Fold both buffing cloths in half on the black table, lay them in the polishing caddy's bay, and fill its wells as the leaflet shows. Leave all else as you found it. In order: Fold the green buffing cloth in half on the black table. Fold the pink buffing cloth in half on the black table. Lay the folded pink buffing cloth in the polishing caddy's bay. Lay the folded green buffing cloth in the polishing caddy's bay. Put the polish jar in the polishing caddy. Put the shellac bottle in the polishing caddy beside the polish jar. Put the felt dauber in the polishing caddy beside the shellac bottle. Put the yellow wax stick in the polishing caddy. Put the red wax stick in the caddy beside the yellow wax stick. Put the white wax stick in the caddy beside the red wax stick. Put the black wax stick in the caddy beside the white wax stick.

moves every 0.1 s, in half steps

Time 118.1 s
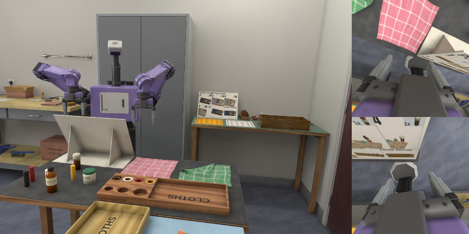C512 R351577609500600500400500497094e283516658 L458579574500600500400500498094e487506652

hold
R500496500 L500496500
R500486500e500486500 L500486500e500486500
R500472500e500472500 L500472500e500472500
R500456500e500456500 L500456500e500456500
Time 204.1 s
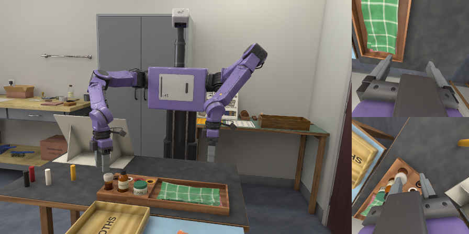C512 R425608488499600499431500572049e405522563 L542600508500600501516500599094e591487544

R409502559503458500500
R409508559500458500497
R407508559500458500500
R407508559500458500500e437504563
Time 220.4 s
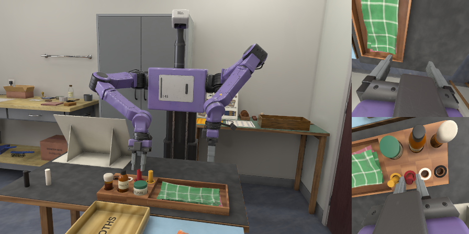C512 R462615502495596473401500516029e403524564 L542600508500600500516500599094e591488544

R386470500e434484551
R368488500506500498500e433496557
R363500499506500498500e437502559
R363502499506500498517e442508560
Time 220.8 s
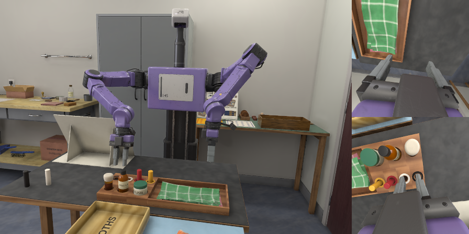C512 R439610501497597476401500516029e392523573 L542600508500600501516499599094e591487544

R363504499506502501500
R360504499506502501500
R360502499506500501500
R360502499506500498500e472510543
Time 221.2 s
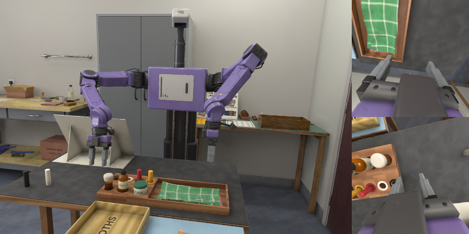C512 R415611501497598479401500516046e384523582 L542600508500600500516500599094e591487544

R363502499506500498500e478512534
R363504499e483512527
R363502499506500501500e490512517
R363502499506500501500e496512508
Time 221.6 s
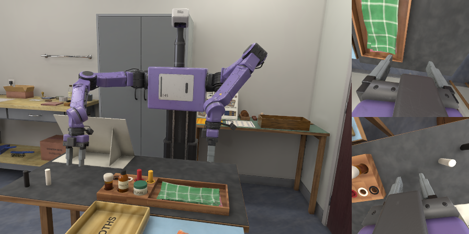C512 R390611501498598482401501516046e381525588 L542600508500600500516500599094e591487544

R367502498506500501500e501516502
R376502500504500499500e505520494
R398502500503500500500
R426502500503500500500
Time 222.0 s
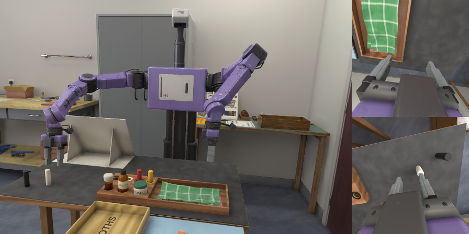C512 R368611501499599486401501516046e381529587 L542600508500600500516500599094e591487544

R457500499
hold
hold
hold
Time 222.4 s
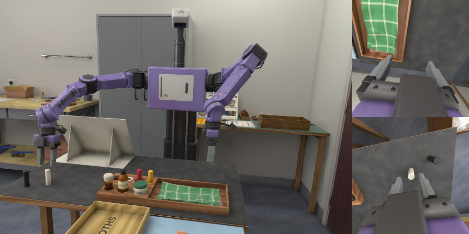C512 R363612501499599486401501516046e382530586 L542600508500600500516500599094e591487544

hold
R497516500
R497532500
R497544500
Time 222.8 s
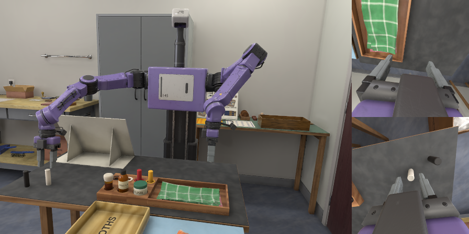C512 R363615501498599486401501516046e383530585 L542600508500600500516500599094e591487544

R497546500
R499540498500500503500
R500534500
R500520500
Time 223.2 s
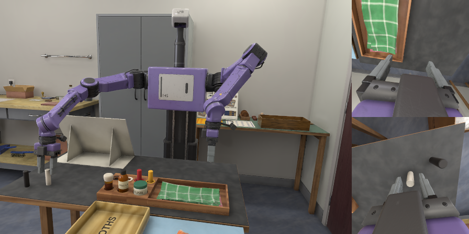C512 R362621501497599486401500516046e385534583 L542600508500600500516500599094e591487544

hold
hold
hold
R500500500500500500460
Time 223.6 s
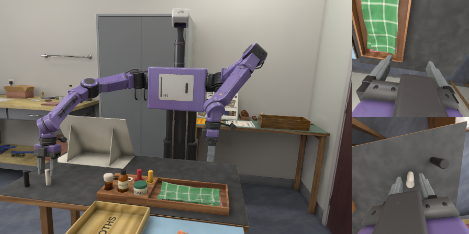C512 R362622501497599486401499516046e385534582 L542600508500600500516500599094e591487544

R500500500500500500460
R500500500500500500471
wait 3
R500476500
R507452500
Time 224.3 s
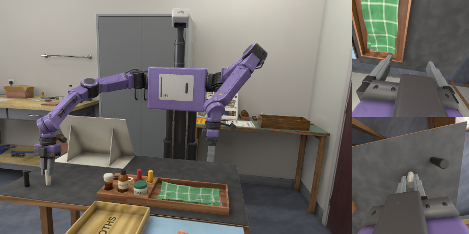C512 R362622501497599486401499516020e385534583 L542600508500600500516500599094e591487544

R533434501
R564432503e477464529
R595446504
R614462506
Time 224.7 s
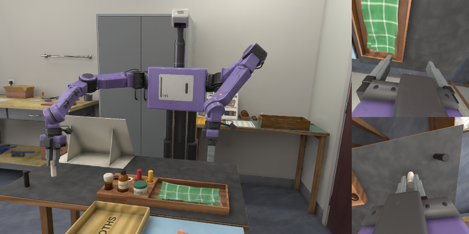C512 R371611501497599486401499516020e381528587 L542600508500600501516500599094e591487544

R625476505
R628482505
R630486504e508482487
R631488506e513486481
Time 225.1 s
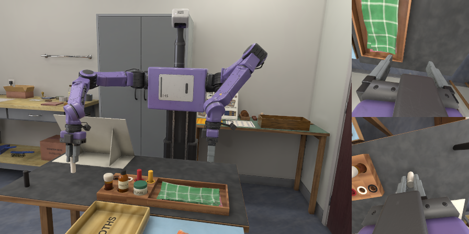C512 R390607502497599486401499516020e381523587 L542600508500600501516499599094e591487544

R629492507e517490475
R628496505e522490469
R628500505e527496463
R628504505
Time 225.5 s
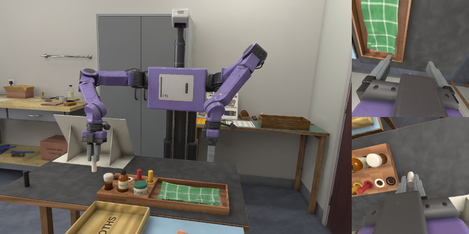C512 R416606503497599486401499516020e385521581 L542600508500600500516500599094e591487544

R631508506
R628510505
R622510504e551502448
R611510505
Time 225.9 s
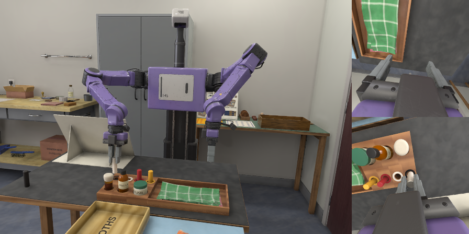C512 R438608503497599486401499516020e393520572 L542600508500600500516500599094e591487544

R584520506
R552526504499500498500
R524524502
hold
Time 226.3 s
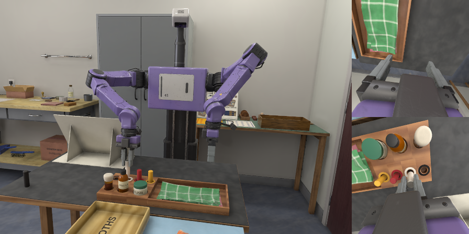C512 R450611504497599486401499516020e399522567 L542600508500600501516500599094e591487543

R502504499
hold
hold
hold
R498518501
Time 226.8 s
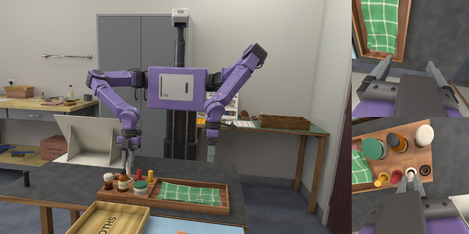C512 R450612504497599486401500516020e399522567 L542600508500600500516500599094e591487543

R498536501
R498548501e508532494
R500544500
R500530500
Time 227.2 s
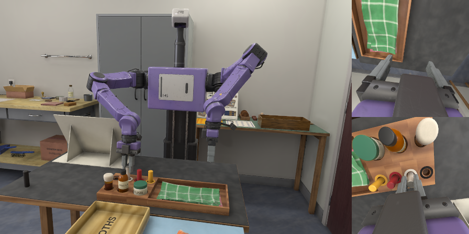C512 R450618504497599486401500516020e400526566 L542600508500600500516500599094e591487544

hold
hold
hold
hold
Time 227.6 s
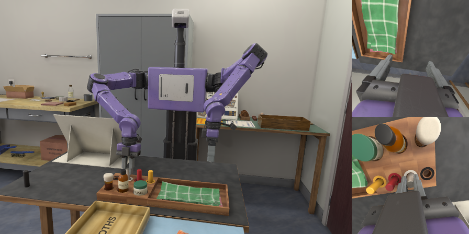C512 R450620504497599486401500516020e401527566 L542600508500600500516500599094e591487544

R500500500502500499510
R500496500
R497474500
R492452499500502500500
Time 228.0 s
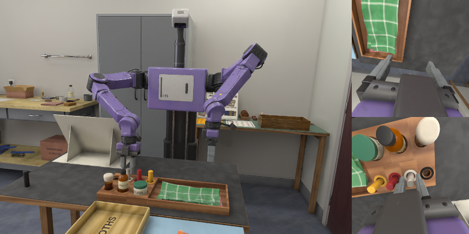C512 R450619504498599487401500516030e400527566 L542600508500600501516499599094e591487544

R460442497496504501500
R424448494494506502500e451476541
R392468492491508502500e440488554
R374486491491508502500e441500558
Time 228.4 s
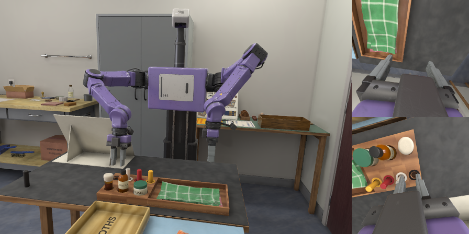C512 R439610503497599483402500519030e393522572 L542600508500600501516500599094e591487544

R366498490491508502500e447506556
R365502488491510502517
R366502490490510503500
R366502490490510503500
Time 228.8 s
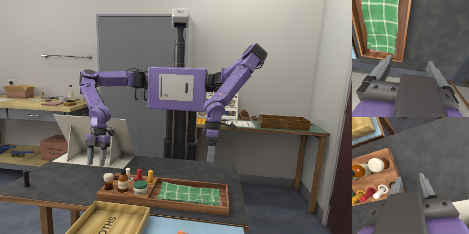C512 R413610501494597477403500525047e385523582 L542600508500600501516500599094e591487544

R366502490491510504500e469508543
R366502490491510504500e476510542
R366502490491510504500e480514534
R366500490490510503500e482512533
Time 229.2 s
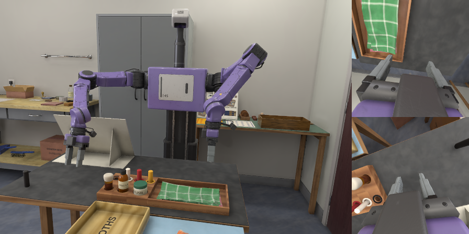C512 R392611499491596473405500530047e380524589 L542600508500600500516500599094e591487544

R364500491491510504500
R366500490491508504500
R366500490491508504500
R366502490491510504500
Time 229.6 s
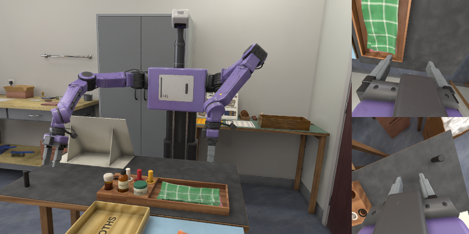C512 R365611497488594468407500536047e378526592 L542600508500600500516500599094e591487544

R371502490491510504500
R381500491491508504500e509524488
R404500494492506503500e509526486
R428500496495506504500e511522487
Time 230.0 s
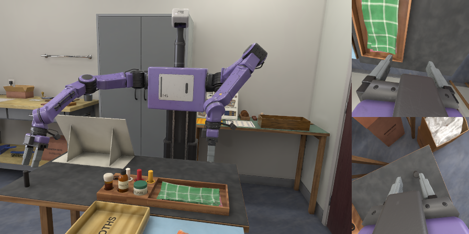C512 R347611496485592464408500540047e380530590 L542600508500600500516500599094e591487544

R459500495497504502500
R482500496
hold
R500500500
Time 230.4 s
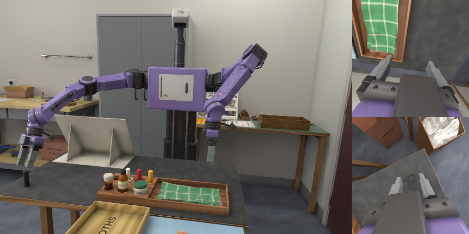C512 R342611495483592463409500542047e381532588 L542600508500600501516500599094e591487544

hold
hold
R500516500
R500532497498500501500
R500544497
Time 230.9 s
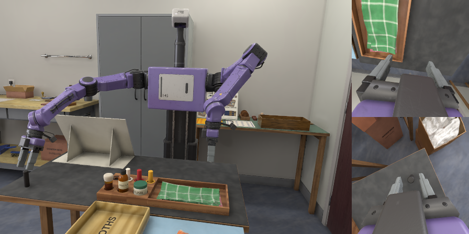C512 R342614495483591463409500542047e381533588 L542600508500600500516500599094e591487544

R500544497
R500540500
R500534500
R500522500
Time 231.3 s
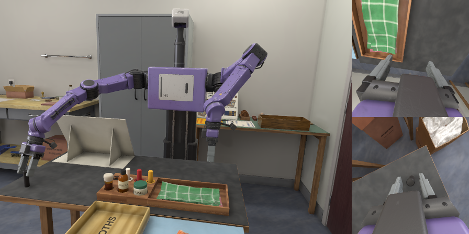C512 R342621495483591463409500542047e384537585 L542600508500600500516500599094e591487544

hold
R500502500
hold
R498498501500500500460
R500498500500500500460
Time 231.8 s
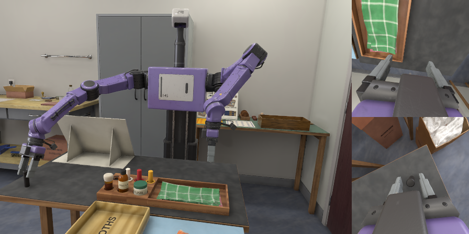C512 R342622495483591463409500542036e384538585 L542600508500600500516500599094e591487544

R500498500500500500465
hold
hold
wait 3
R503474500
